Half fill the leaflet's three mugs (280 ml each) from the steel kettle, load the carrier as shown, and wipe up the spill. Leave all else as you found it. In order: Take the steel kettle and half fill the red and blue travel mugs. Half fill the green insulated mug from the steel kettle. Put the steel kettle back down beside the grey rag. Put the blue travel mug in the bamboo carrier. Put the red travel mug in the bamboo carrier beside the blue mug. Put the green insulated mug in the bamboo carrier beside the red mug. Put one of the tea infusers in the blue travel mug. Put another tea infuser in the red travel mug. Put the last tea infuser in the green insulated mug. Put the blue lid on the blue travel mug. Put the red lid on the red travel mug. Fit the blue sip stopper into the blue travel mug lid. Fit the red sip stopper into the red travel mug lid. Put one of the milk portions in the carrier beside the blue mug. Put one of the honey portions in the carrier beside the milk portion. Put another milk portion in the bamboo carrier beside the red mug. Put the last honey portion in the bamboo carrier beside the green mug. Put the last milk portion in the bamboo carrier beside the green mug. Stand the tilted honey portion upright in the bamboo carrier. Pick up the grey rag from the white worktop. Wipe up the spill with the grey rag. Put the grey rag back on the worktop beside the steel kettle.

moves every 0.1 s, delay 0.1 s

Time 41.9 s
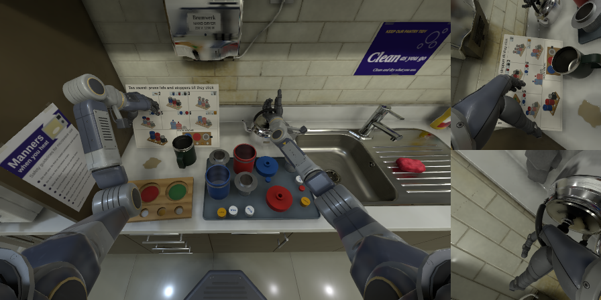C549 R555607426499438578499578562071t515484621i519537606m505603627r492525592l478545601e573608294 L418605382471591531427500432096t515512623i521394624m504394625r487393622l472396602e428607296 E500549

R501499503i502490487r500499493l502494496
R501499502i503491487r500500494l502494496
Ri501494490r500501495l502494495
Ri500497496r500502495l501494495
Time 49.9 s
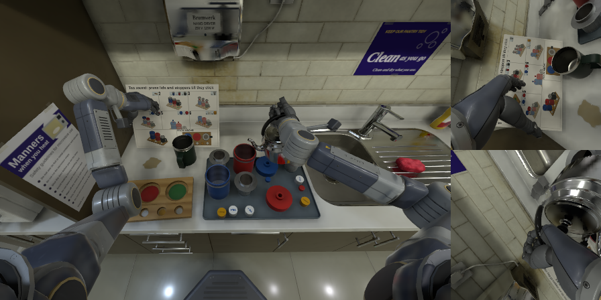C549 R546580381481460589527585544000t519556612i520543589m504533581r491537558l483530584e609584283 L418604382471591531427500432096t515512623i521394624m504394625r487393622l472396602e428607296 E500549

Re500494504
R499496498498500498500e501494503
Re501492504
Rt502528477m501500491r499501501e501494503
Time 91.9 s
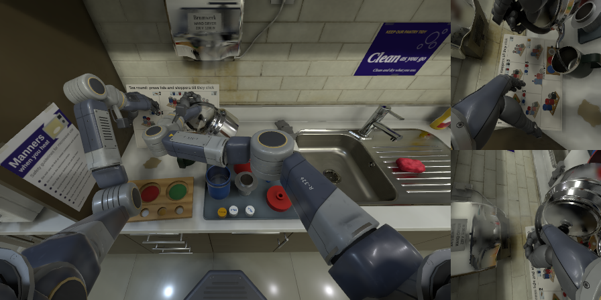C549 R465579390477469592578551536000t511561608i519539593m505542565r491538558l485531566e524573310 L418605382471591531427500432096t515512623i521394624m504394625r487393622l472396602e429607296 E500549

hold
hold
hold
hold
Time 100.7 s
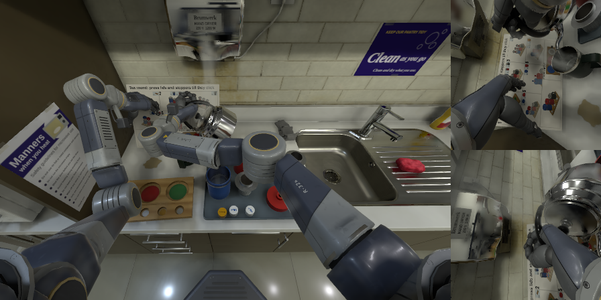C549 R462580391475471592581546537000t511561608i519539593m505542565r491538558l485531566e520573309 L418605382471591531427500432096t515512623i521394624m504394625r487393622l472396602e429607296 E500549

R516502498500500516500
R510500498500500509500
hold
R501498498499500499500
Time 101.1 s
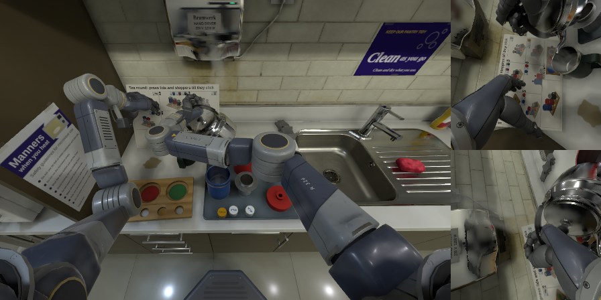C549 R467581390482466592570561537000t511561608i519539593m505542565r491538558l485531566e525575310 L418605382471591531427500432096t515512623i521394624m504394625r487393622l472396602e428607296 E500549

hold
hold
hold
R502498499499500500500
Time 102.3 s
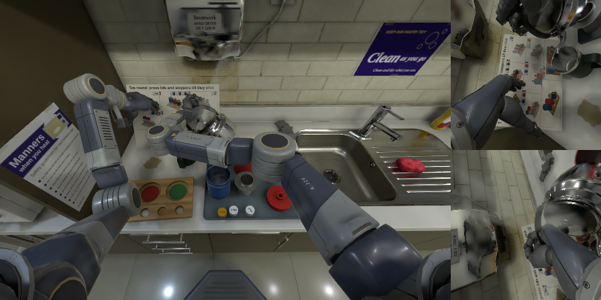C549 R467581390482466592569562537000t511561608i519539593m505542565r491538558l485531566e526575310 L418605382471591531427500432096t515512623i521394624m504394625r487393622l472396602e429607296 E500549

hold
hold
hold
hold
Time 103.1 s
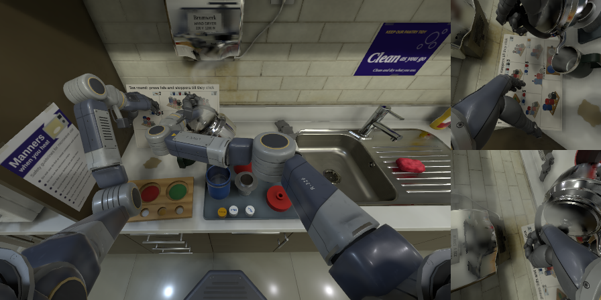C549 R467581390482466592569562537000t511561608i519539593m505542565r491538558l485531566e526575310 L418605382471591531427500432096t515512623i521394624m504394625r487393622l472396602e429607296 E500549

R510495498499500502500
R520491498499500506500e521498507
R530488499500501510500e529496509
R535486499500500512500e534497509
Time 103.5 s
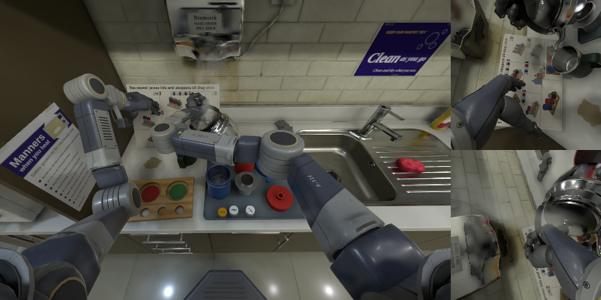C549 R474578390486464592563568536000t511561608i519539593m505542565r491538558l485531566e534574313 L418605382471591531427500432096t515512623i521394624m504394625r487393622l472396602e429607296 E500549

R538484499500500513500e537499507
R539484499500500514500e538501504
R541486502499500514500m501497497e538502502
R544489507499500513500m502496495e540504499
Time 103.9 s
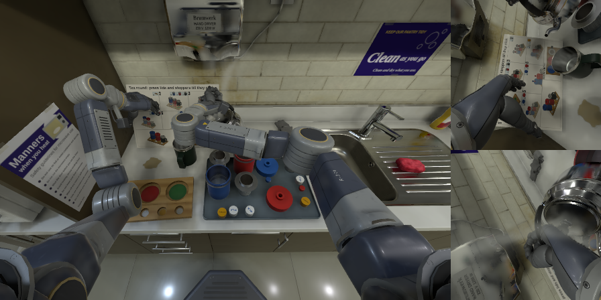C549 R491573391494462592547580537000t511562608i519539593m505542565r491538558l485531566e551575315 L418605382471591531427500432096t515512623i521394624m504394625r487393622l472396602e428607296 E500549

R545493514500500511500m502495496e538503497
R544496518500500509500m502494497
R541499520499499507500m502493497
R539500520499499507500
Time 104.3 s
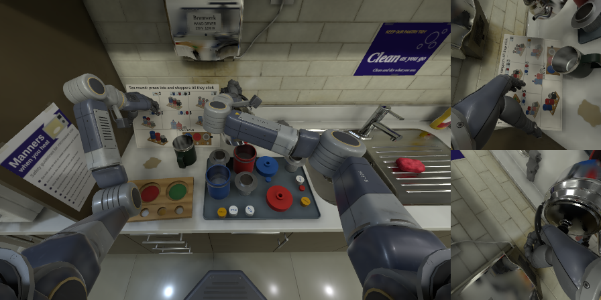C549 R508571397499461592535586537000t511562608i519539593m506542565r491538558l485531566e563576314 L418605382471591531427500432096t515512623i521394624m504394625r487393622l472396602e428607296 E500549

R537500519499500506500
R537499518499500506500
R538499519499499506500
R538500519499499506500
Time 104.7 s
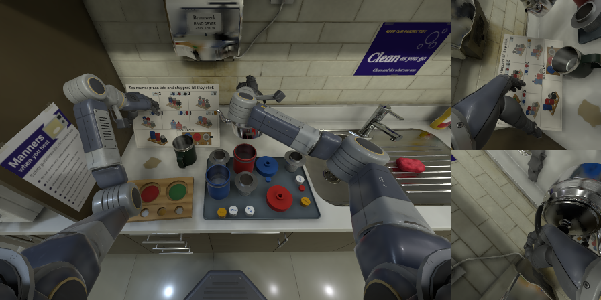C549 R524572407502461592527589537000t511561608i519539593m506542565r491538558l485531566e575578311 L418605382471591531427500432096t515512623i521394624m504394625r487393622l472396602e428607296 E500549

R538500519499499507500
R538500519499499507500
R537500519499499506500
R537500520499499506500
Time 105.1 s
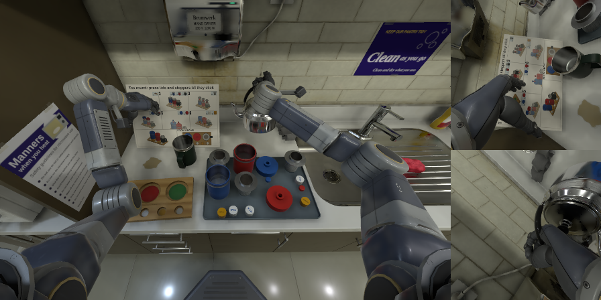C549 R542573417505461592516591538000t511561608i519539593m506542565r491538558l485531566e584579306 L418605382471591531427500432096t515512623i521394624m504394625r487393622l472396602e428607296 E500549

R535504520499500506500
R531510520499500506500
R522517520499499504500
R514523519499499503500
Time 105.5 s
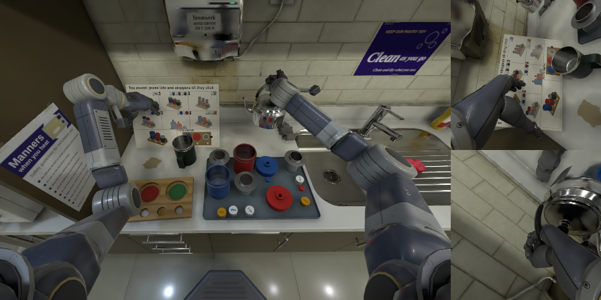C549 R556577427507462592509592538000t511561608i519539593m506542565r491538558l485531566e585580305 L418605382471591531427500432096t515512623i521394624m504394625r487393622l472396602e428607296 E500549

R505527517
R501528515
R498528513
R498528511
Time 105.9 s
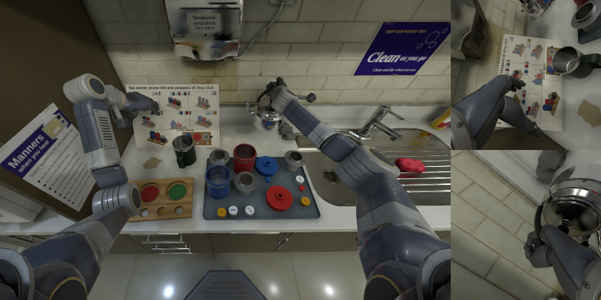C549 R558589434507462592508592538000t511561608i519539593m506542565r491538558l485531566e581583306 L418605382471591531427500432096t515512623i521394624m504394625r487393622l472396602e428607296 E500549

R498528508
R499527504
R499521501
R500514498
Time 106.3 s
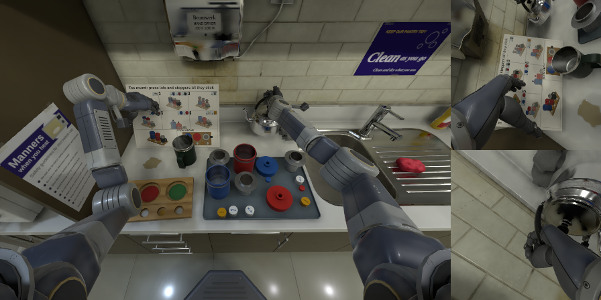C549 R557602438507462592508592538000t511561608i519539593m506542565r491538558l485531566e572587308 L418605382471591531427500432096t515512623i521394624m504394625r487393622l472396602e428607296 E500549

R500505498
R500501498
R499499498499500501500
hold
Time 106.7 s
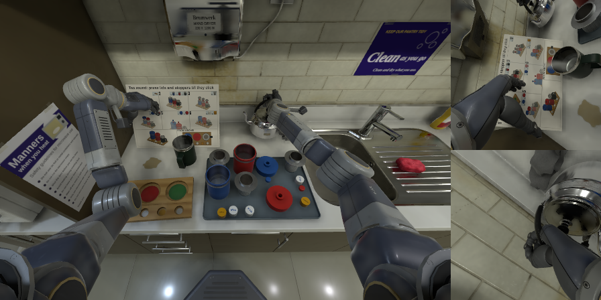C549 R557604438507462592508592538000t511561608i519539593m506542565r491538558l485531566e571588308 L418605382471591531427500432096t515512623i521394624m504394625r487393622l472396602e428607296 E500549

R500498498499500501500
R500498498
hold
hold
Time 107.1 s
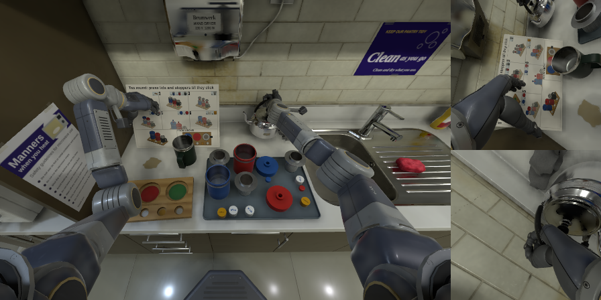C549 R557604438508462592507592538000t511561608i519539593m506542565r491538558l485531566e571588308 L418605382471591531427500432096t515512623i521394624m504394625r487393622l472396602e428607296 E500549

R499498497499500501500
R498498497
R499499498
hold
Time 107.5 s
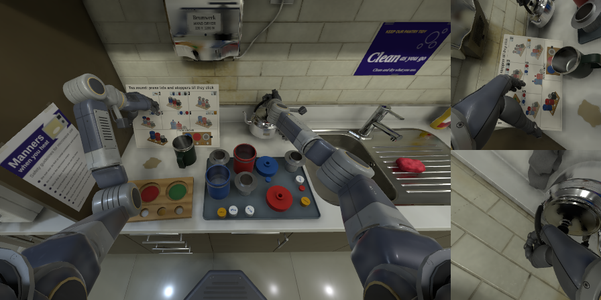C549 R557604438508462592507592538000t511561608i519539593m506542565r491538558l485531566e571588308 L418605382471591531427500432096t515512623i521394624m504394625r487393622l472396602e428607296 E500549

hold
hold
hold
R500504498499501500500
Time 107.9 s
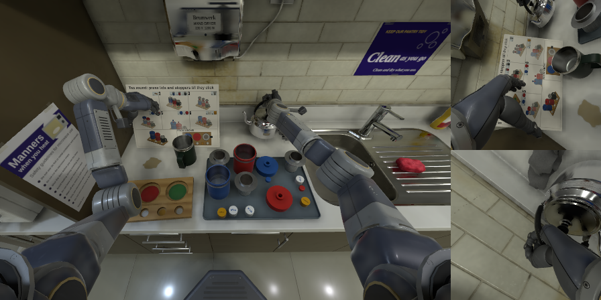C549 R557604438508462592507592538000t511561608i519539593m506542565r491538558l485531566e571588308 L418605382471591531427500432096t515512623i521394624m504394625r487393622l472396602e428607296 E500549

R500511498499502500500
R500513498500502500500
R500510498500502500500
R500508498499501500500
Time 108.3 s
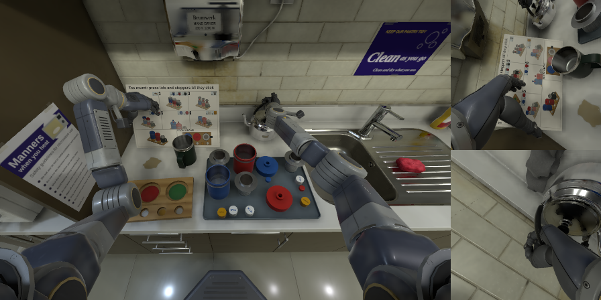C549 R557609438510461592508592538000t511561608i519539593m506542565r491538558l485531566e568589308 L418605382471591531427500432096t515512623i521394624m504394625r487393622l472396602e428607296 E500549

R500505497
R501503497
Rm499497497
Rm498496495
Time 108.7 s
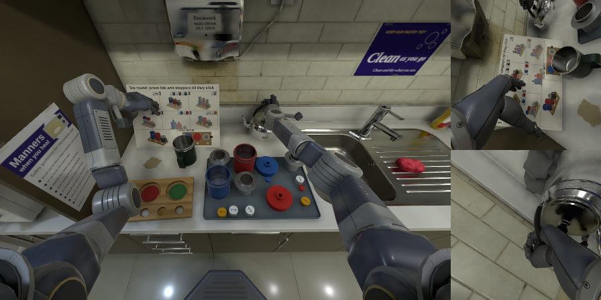C549 R557611438510462592509592537000t511561608i519538593m506542565r491538558l485531566e566589309 L418605382471591531427500432096t515512623i521394624m504394625r487393622l472396602e428607297 E500549

Rm498496496
Rt500505500i500501506m500496504r499498507l503502507
Rt489472511i502509510m501501510r499500510l501504510
Rt488468512i502510511m501502511r499500510l500503510
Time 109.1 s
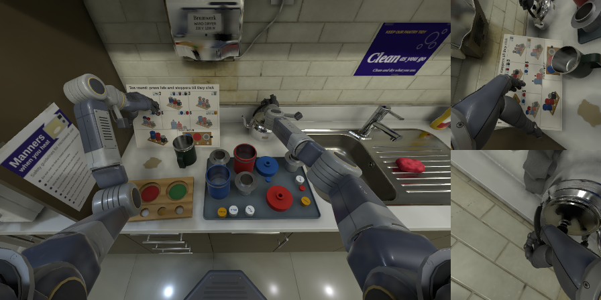C549 R557611438510462592509593537000t508556613i519539596m505541567r491537563l484532573e566589309 L418605382471591531427500432096t515512623i521394624m504394625r487393622l472396602e428607297 E500549

Rt485457509i502511510m501502511r498501510l498505510
R501499497501500499500t487457502i501513509m500504510r498502510l498506510
Rt490464498i501513508m500504510r498503511l497507510
Rt493474496i502514508m500505511r499504511l497508509
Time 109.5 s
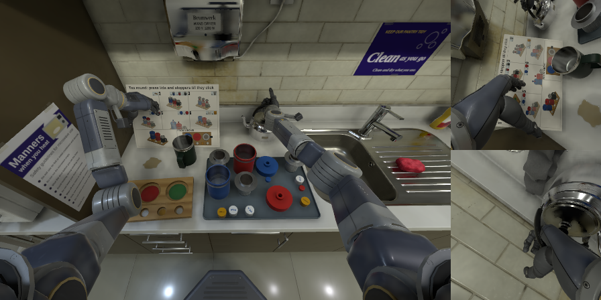C549 R557612438510462592509592537030t491505621i522556610m505545582r488539576l480538586e566590309 L418605382471591531427500432096t515512623i521394624m504394625r487393622l472396602e428607296 E500549

Rt497484496i502515506m500506510r500505511l497509509
Ri501516505m500507510r500506510l498511508
Ri500516504m499508510r500507510l498511507
Ri499517503m500509510r500508510l498512506
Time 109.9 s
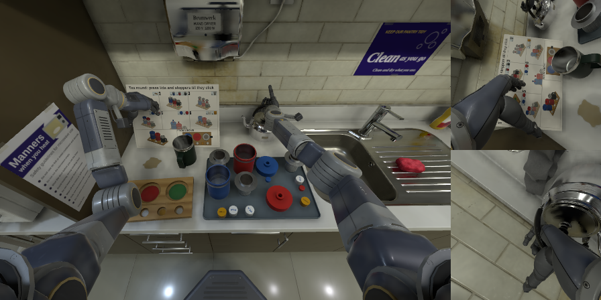C549 R557612438510462592509592537057t488490618i523572616m505552594r488544587l476548596e566590309 L418605382471591531427500432096t515512623i521394624m504394625r487393622l472396602e428607296 E500549

Ri499517501m500510509r500509509l500513505
Ri500518500m500511508r499510509l500514504
Ri501518499m500512508r500511508l500515503
Ri501518497m500513507r500512507l499515502
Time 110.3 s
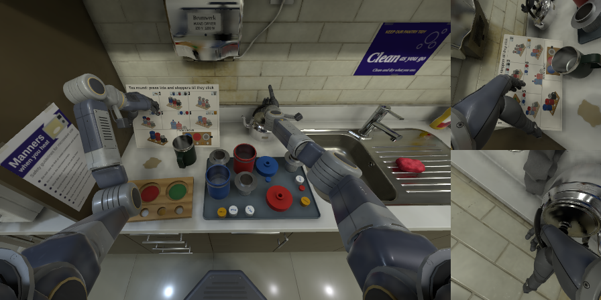C549 R557612438510462592509592537075t488489617i523593618m505564605r488556600l475564602e566590309 L418605382471591531427500432096t515512623i521394624m504394625r487393622l472396602e428607297 E500549

Ri501518496m499514506r500513507l498515501
R501500498i501517494m499513505r500513506l498515500
R501500497501499500500i501513495m500510504r500510505l497515499
R500499495503498501500i500510496m500507504r500508504l497515497
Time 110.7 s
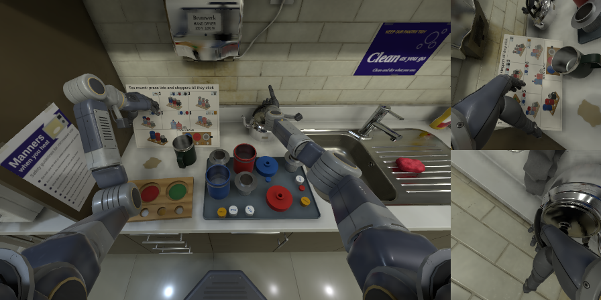C549 R557612438510461592509592538096t488489617i524618612m504582614r488573609l472586604e566590309 L418605382471591531427500432096t515512623i521394624m504394625r487393622l472396602e428607296 E500549

R499498493505497501500i500506498m500505504r500506504l497515496
R499497491506497501500i500505499m500505504r500505504l497514495
R499496490506497501500i500505499m500505503r501506503l497513494
R498496490506496500500i500505498m500505503r501506503l497510495
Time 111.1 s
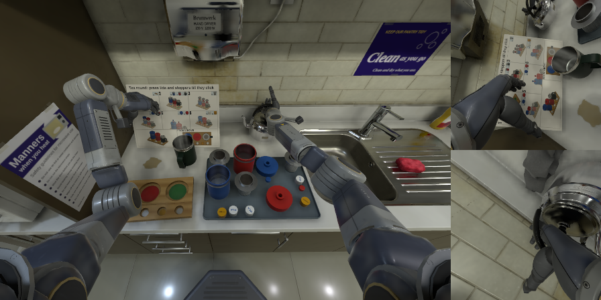C549 R557611436507455589506589544096t488489617i524625610m504588618r488579613l469602599e569592307 L418605382471591531427500432096t515512623i521394624m504394625r487393622l472396602e428607297 E500549

R498495491506496500500i501505498m500505503r501506503l498508496
R499495491506496501500i501505497m500505503r500505503
R499495491506496501500i501505497m500505502r499505503l499504498
R498495491507497500500i500505497m500505502r499505502l499504498
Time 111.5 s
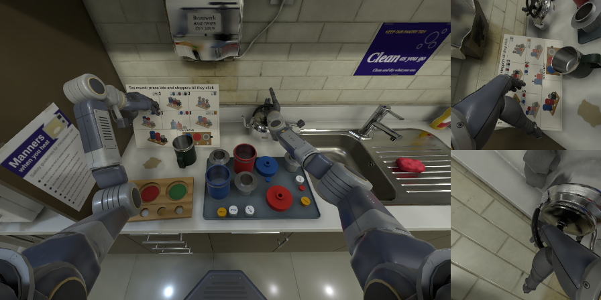C549 R556610433502448585502585552096t488489617i525631608m504594622r489587617l466611594e573596304 L418605382471591531427500432096t515512623i521394624m504394625r487393622l472396602e428607297 E500549

R498496490506497500500m500505502r499505502l499504498
R498496489505497501500i500503498m500505502r500505502l499504498
R499495488504498501500i500503498m500505502r500505502l499504498
R499495486r500505501l499504497
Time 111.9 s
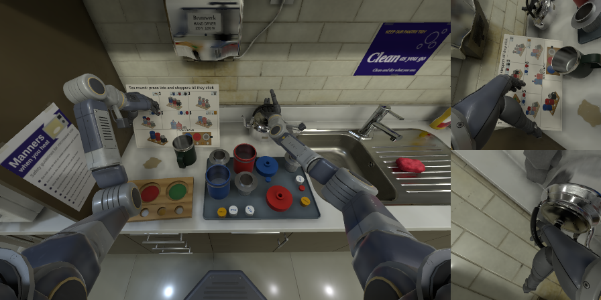C549 R555608429499441581499581559096t488489617i525636605m504601625r488593620l465617592e576598301 L418605382471591531427500432096t515512623i521394624m504394625r487393622l472396602e428607297 E500549

R500496485500499500500r500506501l499503497
R501497485499500500500r500506501
R500498485499500499500r500506501
R500497485499500499500r500504500
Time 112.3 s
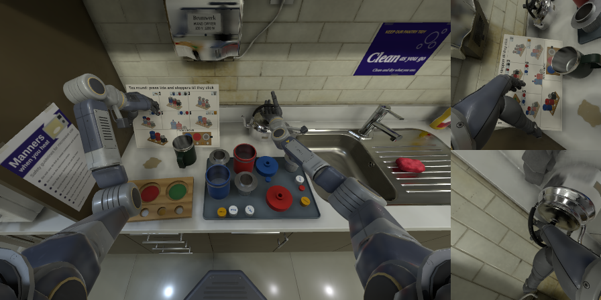C549 R555607423499441581499581559096t488489617i525638603m504603626r488602622l464620588e582602295 L418605382471591531427500432096t515512623i521394624m504394625r487393622l472396602e428607297 E500549

R500498486499500500500
R500498488499500500500
R500498490499500500500r500501500
R500499494
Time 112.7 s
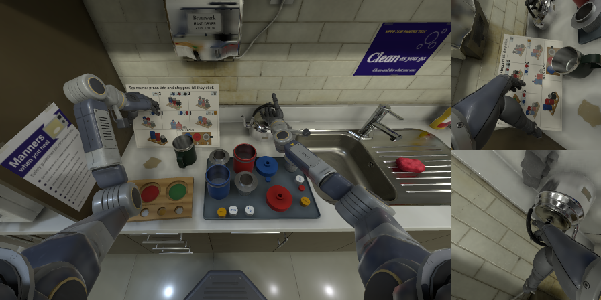C549 R555607418498443582499582557096t488489617i525638603m504603626r488604621l464621588e585604292 L418605382471591531427500432096t515512623i521394624m504394625r487393622l472396602e428607297 E500549

hold
hold
hold
hold
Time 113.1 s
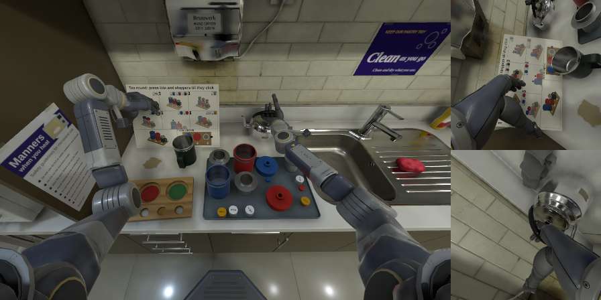C549 R555607418499443582499582557096t488489617i525638603m504603626r488605621l464621588e585604291 L418605382471591531427500432096t515512623i521394624m504394625r487393622l472396602e428607297 E500549

hold
R501498499
hold
hold
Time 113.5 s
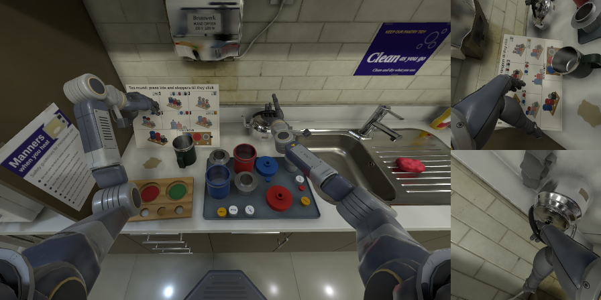C549 R555607418498443582499582557096t488489617i525638603m504603626r488605621l464621588e585604291 L418605382471591531427500432096t515512623i521394624m504394625r487393622l472396602e428607297 E500549

Ri501500499
hold
Rm500516497r498515495
Ri500501500m500519495r497518493
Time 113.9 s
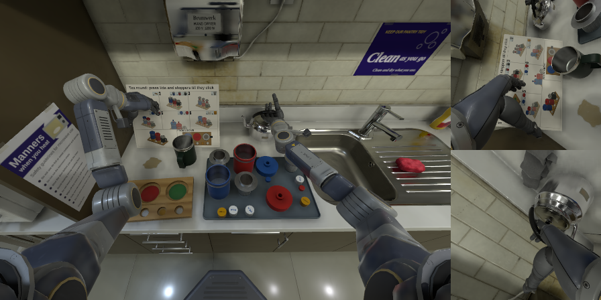C549 R555607418499443582499582557096t488489617i526638602m504606625r487607621l464621588e585604291 L418605382471591531427500432096t515512623i521394624m504394625r487393622l472396602e428607297 E500549

Rm500519494r497518492
Rm500516493r498515491
Ri499498501m500512495r499511494
Ri500502497m500509496r500508495
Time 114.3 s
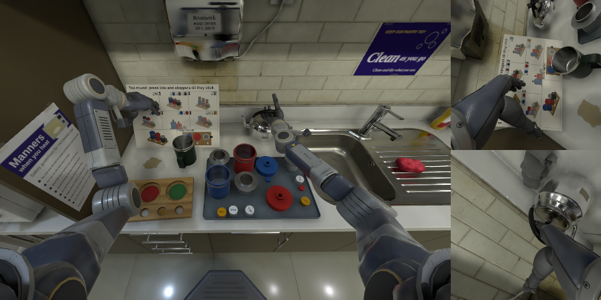C549 R555607418499443582499582557096t488489617i526639602m504628618r484628612l464621588e585604291 L418605382471591531427500432096t515512623i521394624m504394625r487393622l472396602e428607297 E500549

Rm500506498r500504498
Ri500501499m500505498
Ri500498502m500505498
hold
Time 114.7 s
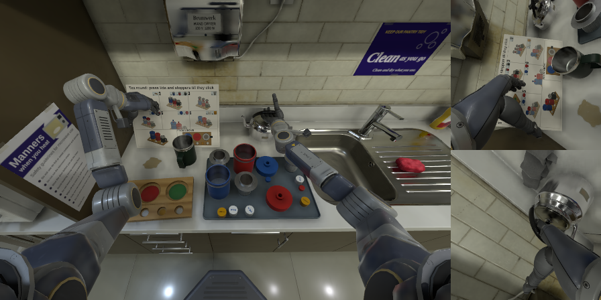C549 R555607418499443582499582557096t488488617i526640601m504637615r484634608l464621588e585604291 L418605382471591531427500432096t515512623i521394624m504394625r487393622l472396602e428607297 E500549

Rm500503498
Rm500504498
Rm500505497
R500498498498500500500m501505497
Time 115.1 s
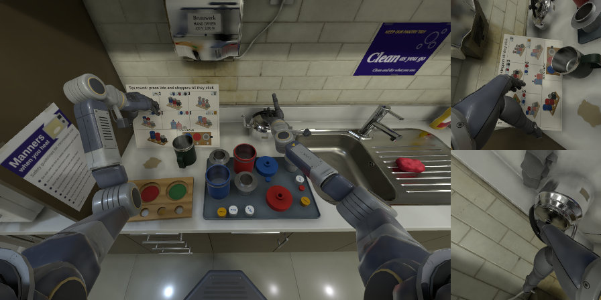C549 R555606418499443582499582557096t488489617i526638602m504640614r484634608l464621588e585604291 L418605382471591531427500432096t515512623i521394624m504394625r487393622l472396602e428607297 E500549

R500497497493500500500m501503498
R500497494490500500500m500501498
R500498488490500500500m499499499l500499502
R500500483492500500500m498500498l500499501
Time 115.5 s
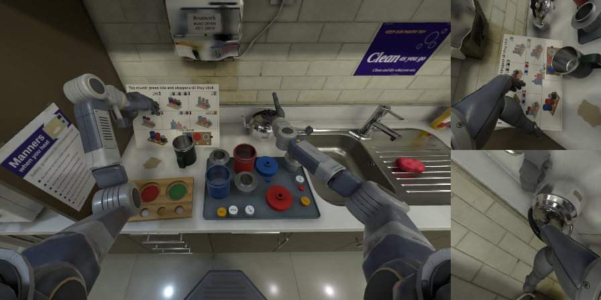C549 R555606416498452587499587548096t488489617i526638602m505641613r484634608l464621588e589599292 L418605382471591531427500432096t515512623i521394624m504394625r487393622l472396602e428607297 E500549

R500501481494500500500m497498499l500500501
R500502480494500500500m497500499
R501503479494500500500m499500501l499502497
R501506481492500500500m501501501l500501499
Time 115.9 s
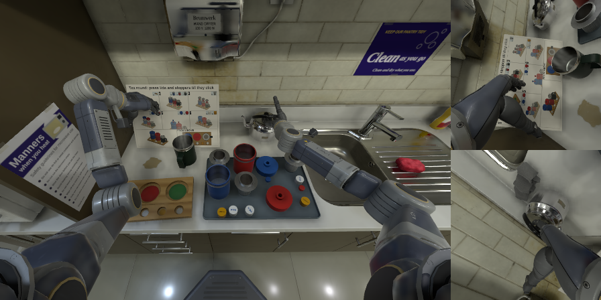C549 R555607409498461592499592539096t488489617i526638602m502639613r484634608l464620589e597594290 L418605382471591531427500432096t515512623i521394624m504394625r487393622l472396602e428607297 E500549

R501510484489500500500
R500514488488500500500
R500517493488500500500
R500517496489500500500m501500500
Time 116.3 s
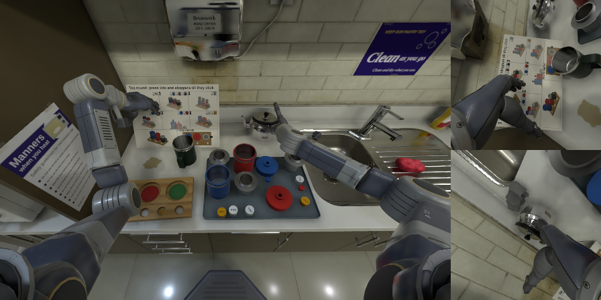C549 R555615403498478598500598522096t488489617i526638602m503640614r484634608l464621588e602586290 L418605383471591531427500432096t515512623i521394624m504394625r487393622l472396602e428607297 E500549

R500516496491500500500
R500509490494500500500
R500497481496500500500
R501484475
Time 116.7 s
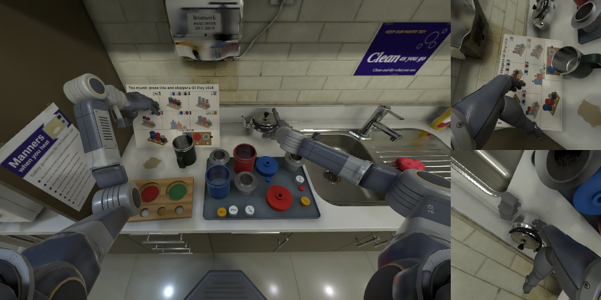C549 R555619398498489599500599511096t488489617i526638602m504640613r484634608l464621588e604583289 L418605382471591531427500432096t515512623i521394624m504394625r487393622l472396602e428607296 E500549

R501474473501500500500
R500468472502500500500
R500466472503501500500
R500468475503501500500
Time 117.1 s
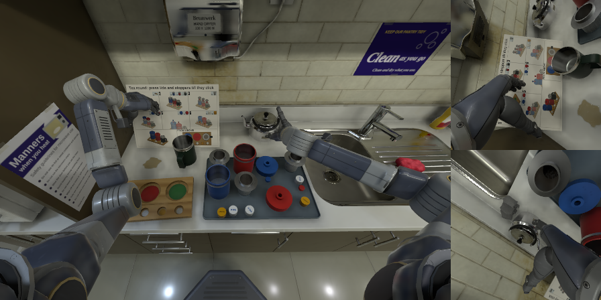C549 R555608388498488599500599512096t488489617i526638602m504640613r484634608l464621588e609579285 L418605382471591531427500432096t515512623i521394624m504394625r487393622l472396602e428607297 E500549

R500473480
R500482486502500500500
hold
R500498498
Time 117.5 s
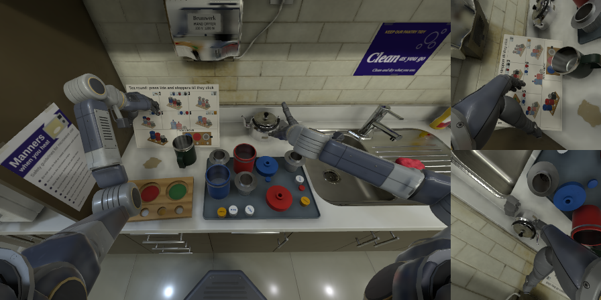C549 R556599381498485599500599515096t488489617i526638602m504640613r484634608l464621588e614574281 L418605383471591531427500432096t515512623i521394624m504394625r487393622l472396602e428607297 E500549

hold
hold
hold
hold
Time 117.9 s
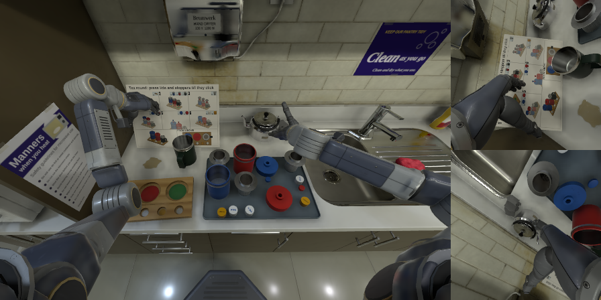C549 R556599381498485599500599515096t488489617i526638602m504640613r484634608l464621588e614575280 L418605383471591531427500432096t515512623i521394624m504394625r487393622l472396602e428607297 E500549

R500498499500501501500
R501494501501502503500
R504490503502504506500
R507485505503507509500e497509501
